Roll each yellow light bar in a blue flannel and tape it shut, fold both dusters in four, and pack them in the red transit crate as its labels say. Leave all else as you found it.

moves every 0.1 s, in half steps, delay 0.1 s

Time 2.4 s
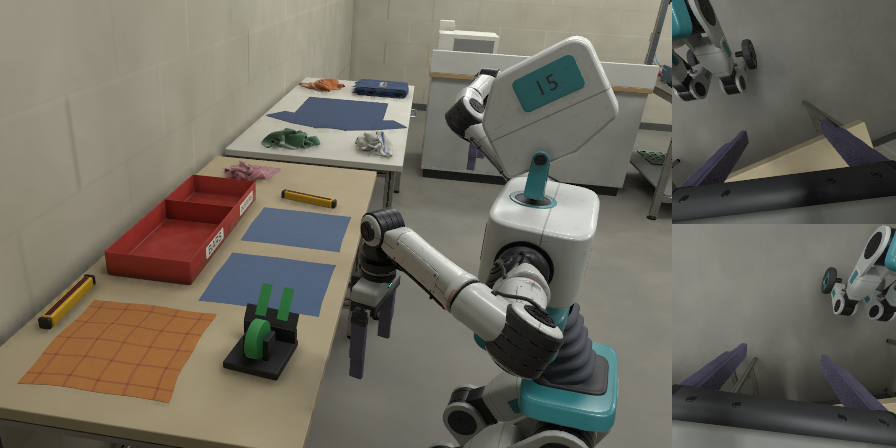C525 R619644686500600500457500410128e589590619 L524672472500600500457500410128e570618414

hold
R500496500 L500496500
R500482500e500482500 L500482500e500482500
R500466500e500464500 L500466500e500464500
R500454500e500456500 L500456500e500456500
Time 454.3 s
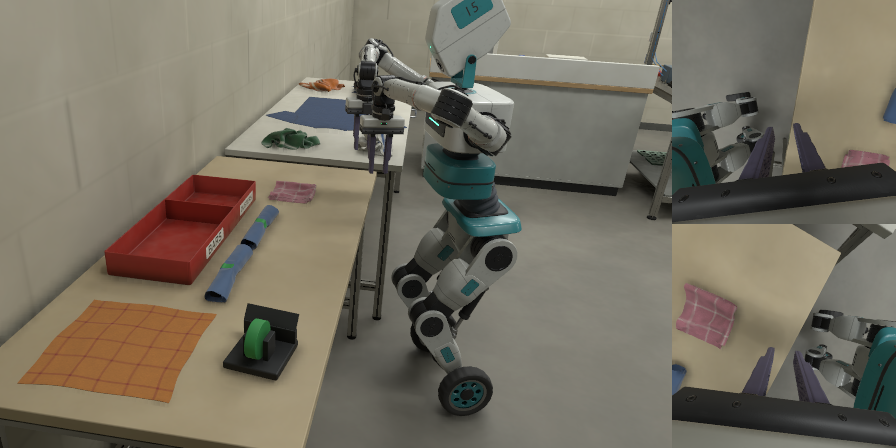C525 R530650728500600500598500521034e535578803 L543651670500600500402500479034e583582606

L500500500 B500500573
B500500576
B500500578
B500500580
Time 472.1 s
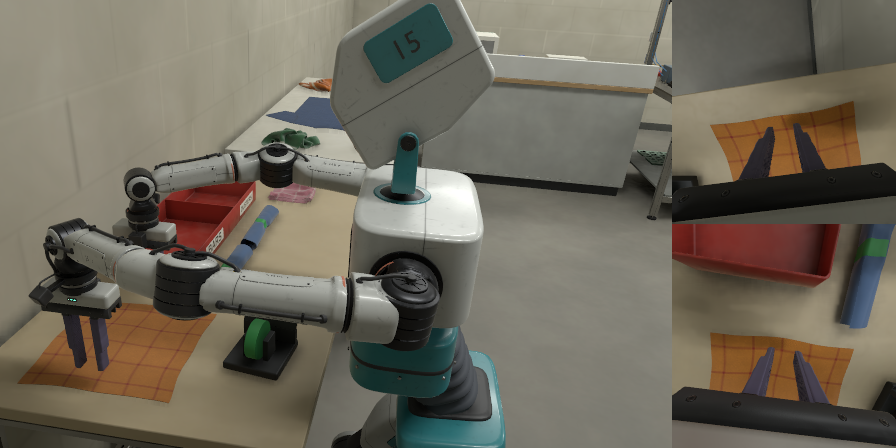C525 R398685536501600499599499484034e470612554 L389685470501600500401501515034e451611429

R496498500
hold
hold
R500512502500498500500 L500514500
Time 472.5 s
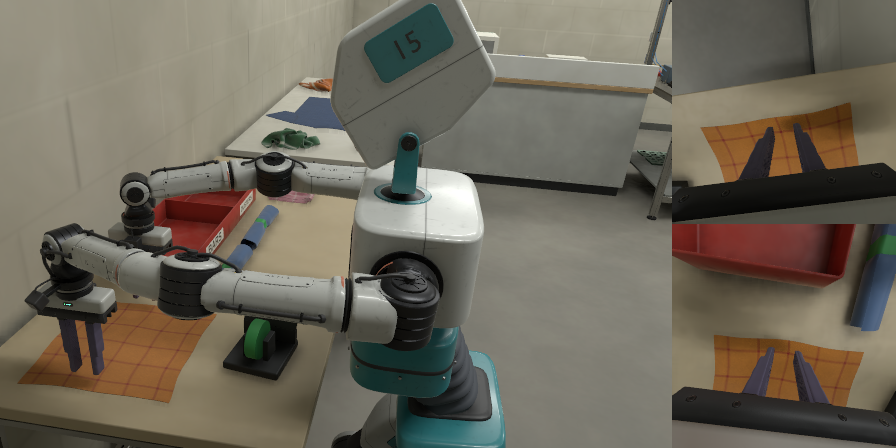C525 R397685536500600500599500485034e470612554 L389685470500600500401500515034e451611429

R500524504 L500526498500498500500
R500530504500496500500 L500530498500496500500
R502528502 L500526500500496500500
R502520500 L502520498e500504504
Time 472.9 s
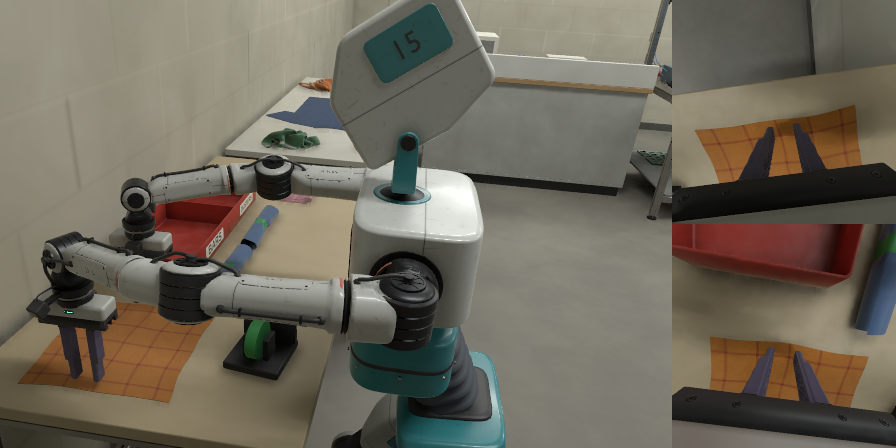C525 R397691537500600500599500487034e470615554 L389690470500600500401500513034e451614429

R500514500 L500514500
R500512500 L500510500
R500512500 L500512500
R498506500
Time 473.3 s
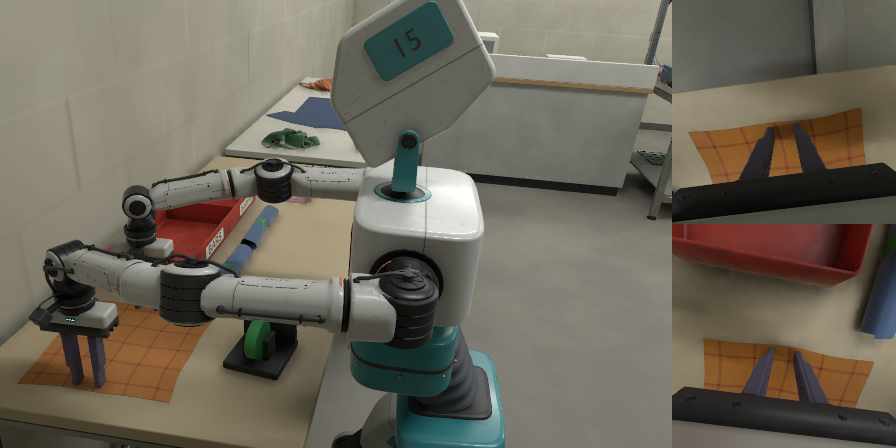C525 R398694537500600500599500487034e470616554 L389694470500600500401500513034e451614429

L500504500
hold
R500504500500498500494 L500504500500500500494
hold
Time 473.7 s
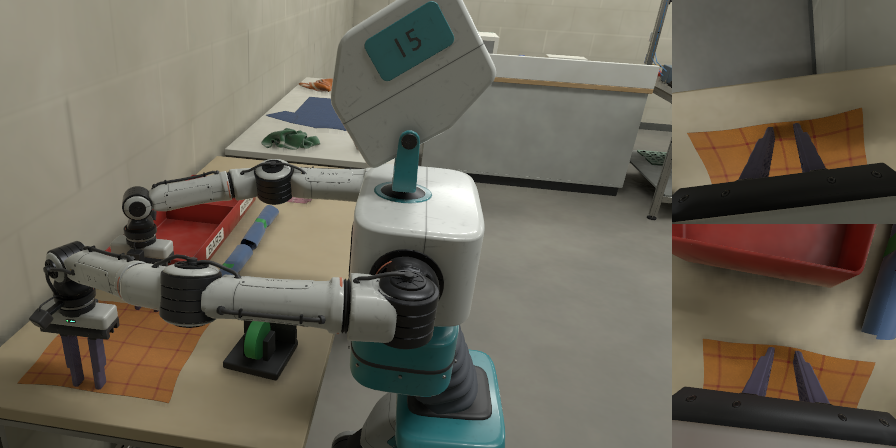C525 R398694537500600500599500487034e470616554 L389694470500600500401500513034e451614429

R500504500500500500500
hold
hold
hold
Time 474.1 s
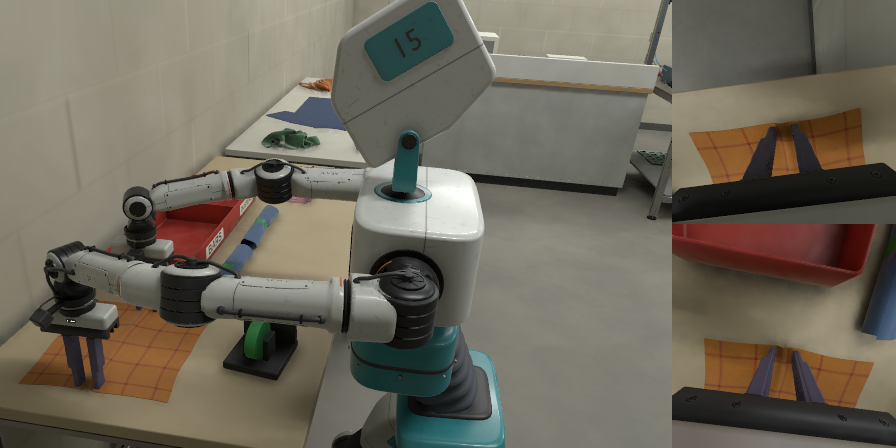C525 R398694537500600500599500487028e470616554 L389694470500600500401500513028e451614429

R500504500500500500496 L500504500500500500497
hold
hold
R500504500500500500496 L500504500500500500495
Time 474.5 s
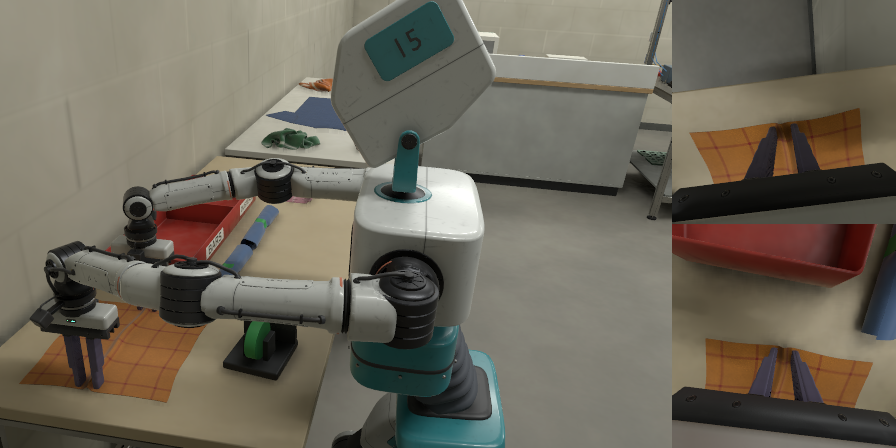C525 R398694537500600500599500487024e470616554 L389694470500600500401500513025e451614429

hold
hold
R498504500500500500496 L500504500500500500496
hold
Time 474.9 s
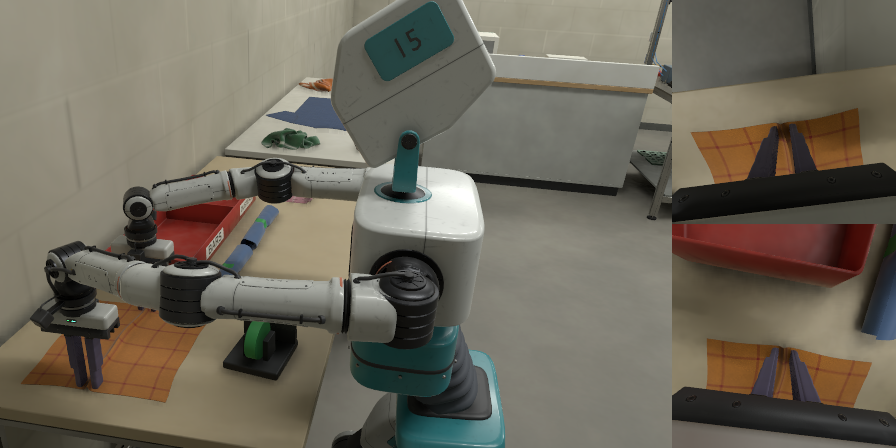C525 R398694537500600500599500487016e470616554 L389694470500600500401500513016e451614429

hold
hold
R500504500500500500495 L498504500500500498496
hold
L500504500
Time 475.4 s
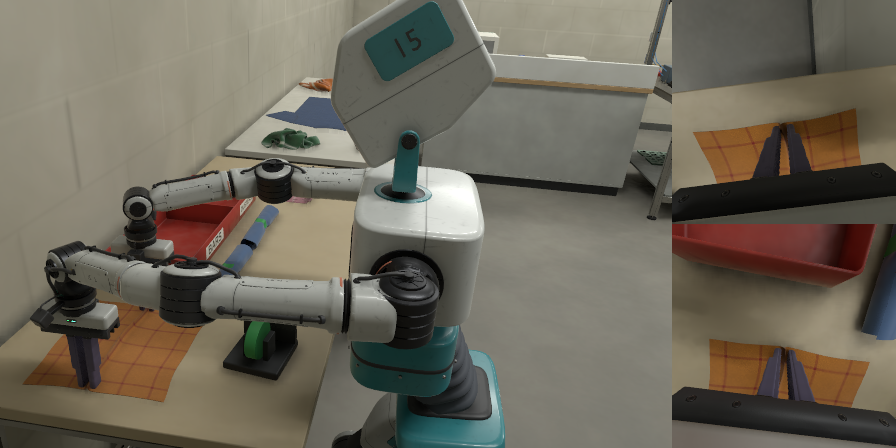C525 R398694537500600500599500488012e470616554 L389694470500600500401500513012e451615430

hold
hold
R500504500500500498497 L500504500500500500497
L500504500500500500497
